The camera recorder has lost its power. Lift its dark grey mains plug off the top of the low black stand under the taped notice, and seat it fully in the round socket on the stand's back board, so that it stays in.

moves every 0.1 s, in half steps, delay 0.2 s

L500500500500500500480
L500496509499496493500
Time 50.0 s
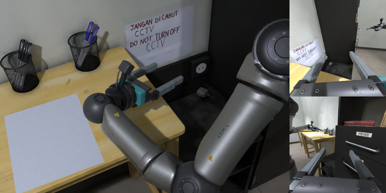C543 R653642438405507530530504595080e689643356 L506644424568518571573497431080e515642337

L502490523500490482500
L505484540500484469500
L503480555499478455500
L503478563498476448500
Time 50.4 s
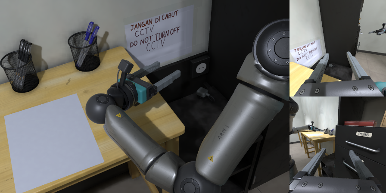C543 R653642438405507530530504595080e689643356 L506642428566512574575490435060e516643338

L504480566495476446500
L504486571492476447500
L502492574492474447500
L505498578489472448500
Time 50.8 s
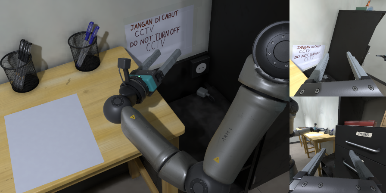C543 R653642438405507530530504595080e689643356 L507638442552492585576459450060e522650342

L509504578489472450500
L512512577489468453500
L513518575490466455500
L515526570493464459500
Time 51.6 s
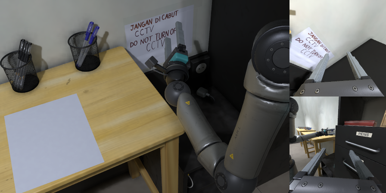C543 R653642438405507530530504595080e689643356 L512644474496483598544411486060e539660352

L546582547481470493500
L547588545475474501500
L551590547467480504500
L548586548459484507500
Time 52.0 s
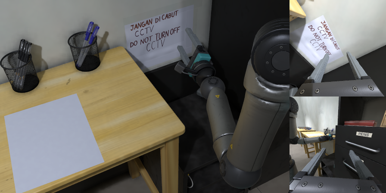C543 R653642438405507530530504595080e689643356 L522661485471494595537407506060e543662359

L541578544454486509500e523504569
L537568538451490510500
L538560532447498508500
L534552527446504505500
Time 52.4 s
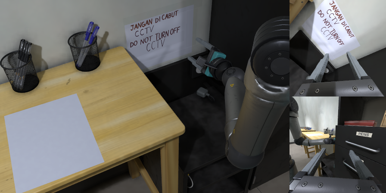C543 R653642438405507530530504595080e689643356 L532678495458520589540416538060e549664373

L533548523448508506500
L533544520448512506500
L530538517448516506500
L524536514448518506500
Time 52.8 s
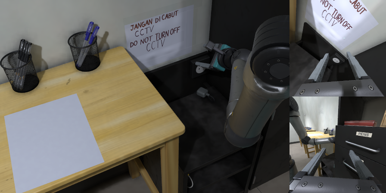C543 R653642438405507530530504595080e689643356 L539690501459551576545439565060e550662387

L520534510449520504500
L514532507449520504500
L511528505450520503500
L507520503453520500500e512460563
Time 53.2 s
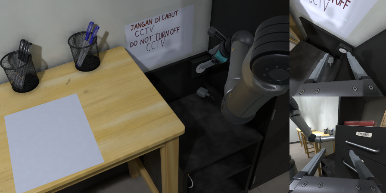C543 R653642438405507530530504595080e689643356 L544697503465575556557470577060e550657402

L505514498461518499500e512462553
L504510495470514497500
L500504496479510497500
L500502496487504498500
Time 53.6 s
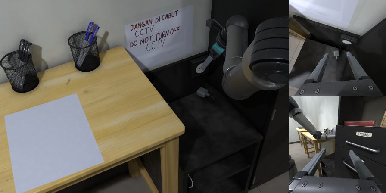C543 R653642438405507530530504595080e689643356 L545702503471590533567495574060e552648416

L501500498494502499500
hold
hold
hold
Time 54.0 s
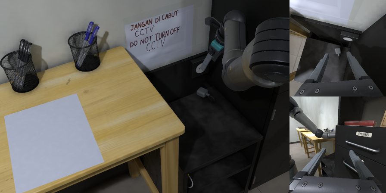C543 R653642438405507530530504595080e689643356 L545702503473593526570500572060e552645420

R500504500 L500504500
R500516500e500516500 L500516500e500516500
R500530500e500532500 L500530500e500532500
R500542500e500542500 L500544500e500542500
R500550500e498544499 L500550500e502542501
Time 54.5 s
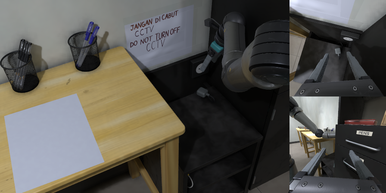C543 R653645438405507530530504595080e689644356 L545705503473593526570500572060e552646420

R500552500e497544501 L500550500e502542501
R500544500e500542500 L500542500e500540500
R500540500e500540500 L500540500e500540500
R500540500e500540500 L500540500e500540500
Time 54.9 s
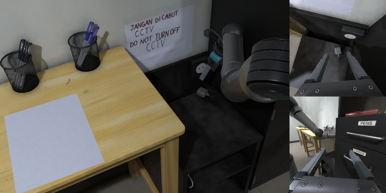C543 R653656438405507530530504595080e688654356 L545715503473593526570500572060e553655420

R500540500e500540500 L500542500e500540500
R500538500e500540500 L500540500e500540500
R500538500e500540500 L500538500e500540500
R500538500e502538501 L500536500e500540500
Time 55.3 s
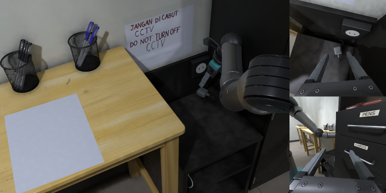C543 R653665438405507530530504595080e688663356 L545724503473593526570500572060e553664420

R500530500e503536499 L500528500e500540500
R500516500e503526499 L500516500e500528500
Le500510500
hold
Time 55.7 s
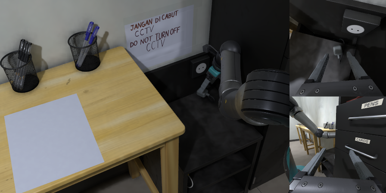C543 R652672438405507530530504595080e688671356 L545731503473593526570500572060e553673420

R500500500
hold
hold
L499510502498496499500
L497522507497492496500
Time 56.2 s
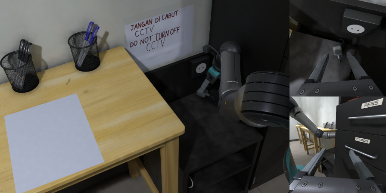C543 R653672438405507530530504595080e689672356 L545731503473593526570500572060e553674420

L495532511495492496500
L493538510
L491534509
L492526507
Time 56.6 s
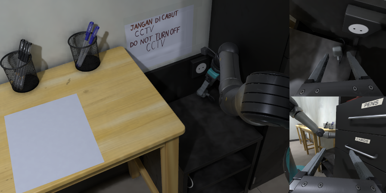C543 R653672438405507530530504595080e689672356 L544736504474594523566500575060e554671424

L496518505
L499512502
L499506502
L499502502500498500500
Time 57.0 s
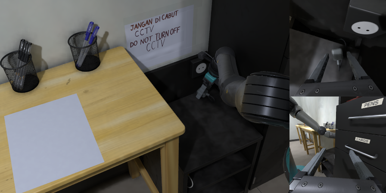C543 R653672438405507530530504595080e689672356 L543742505474594522566501575060e554667427

hold
L502500501501500498460
L502500501501500498460
L500500500500500500460
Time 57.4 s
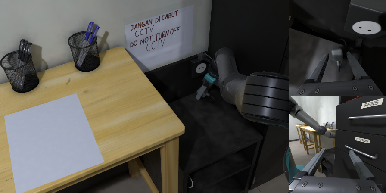C543 R653672438405507530530504595080e689672356 L543743506474594522566501576060e555665428

L498500499500500500460
L500500500500500500462
hold
hold
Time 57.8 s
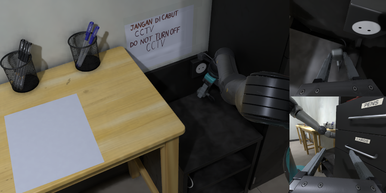C543 R653672438405507530530504595080e689672356 L543743506475594522566500575035e554666428

hold
L497488492500498500500
L492478480499492502500
L481480462500472504500
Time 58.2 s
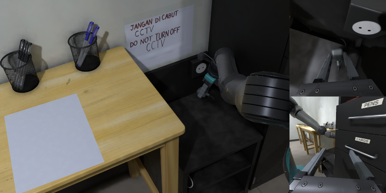C543 R653672438405507530530504595080e689672356 L543742506474594522565500576035e554666428

L474486448502452505500
L474492443501442507500
L475496446499442506500
L478500449499442506500
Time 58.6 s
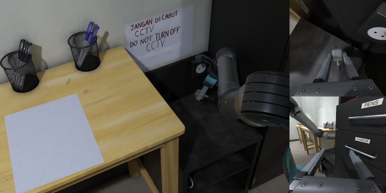C543 R653672438405507530530504595080e689672356 L539738497467593516544500590035e553673421

L480504450499442506500
L482504454498442508500
L483504456498444508500
L487508463499452506500
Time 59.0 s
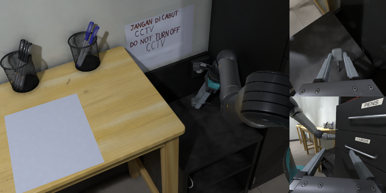C543 R653672438405507530530504595080e688672356 L534738486458591500501501600035e554675419

L491512473500462504500
L495514487501476503500
L499516493499486502500
L499514497
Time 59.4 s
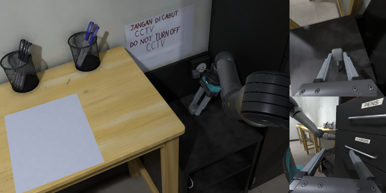C543 R653672438405507530530504595080e689672356 L532740479457589486469500595035e555673421

L500510500
hold
L500506500501500498513
hold
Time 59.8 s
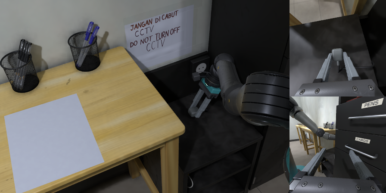C543 R653672438405507530530504595080e689672356 L531742478456588483465500594035e556671423

hold
hold
hold
hold
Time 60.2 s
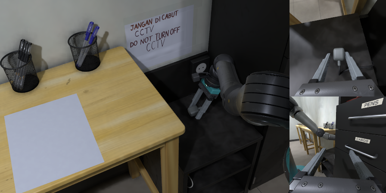C543 R653672438405507530530504595080e689672356 L531743478457589484464500593048e556671423

L499500502504500491500
L500500504509500478500
L498500504511500468500
L498498504514502462500
L498498504515502459500
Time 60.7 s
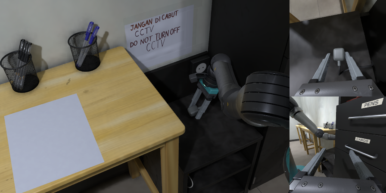C543 R653672438405507530530504595080e689672356 L531743479464592487465500593048e554674420

L501498503515500459500
L502498501515500459500e483514481
L500498500515502459500
L500498500515502459500
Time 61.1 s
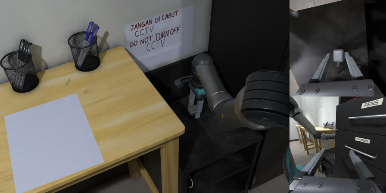C543 R653672438405507530530504595080e689672356 L532743479494600498465500594048e548678414

L499498502515500459500
L502498501514500462500
L500498500510500469500
L500498500507500477500
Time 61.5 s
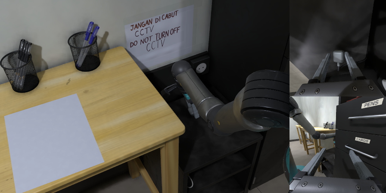C543 R653672438405507530530504595080e689672356 L532742480526596510466500594048e543680412

L502498501505500485500
L500500500503500493500
hold
hold
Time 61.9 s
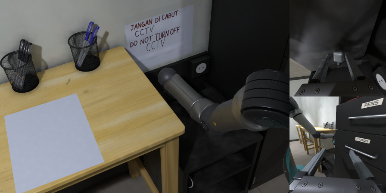C543 R653672438405507530530504595080e689672356 L532742480543589516466500594048e539679412

hold
L502500501507500499508
L503502504514500498500
L504502506520500496500
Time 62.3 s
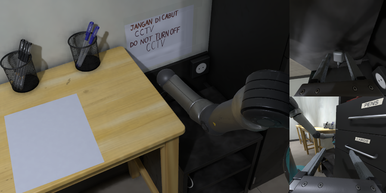C543 R653672438405507530530504595080e689672356 L532742480544588516466500594048e539679412

L503502508525500494500
L504502506527500495500
L503502504527500495500
L504502502522500495500
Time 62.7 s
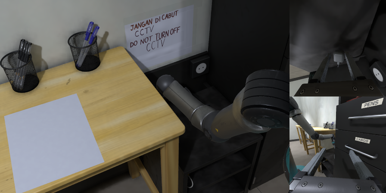C543 R653672438405507530530504595080e689672356 L533742481546584529466487593049e541682407

L504502502517500497500
L504500502512500499500e512506493
L502500501507500499500
L501500503504500500500
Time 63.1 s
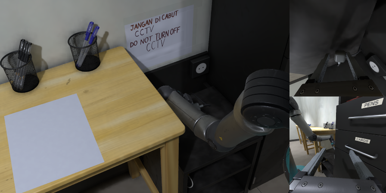C543 R653672438405507530530504595080e689672356 L534743482549577542466472590056e543686402

L500500500
hold
L500500500500500500460
L500500500500500500460
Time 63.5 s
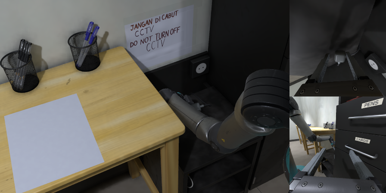C543 R653672438405507530530504595080e689672356 L534743482549575545465469589056e544686401

L500500500500500500460
L500500500500500500460
L500502500500500500490
L500502500500500500490
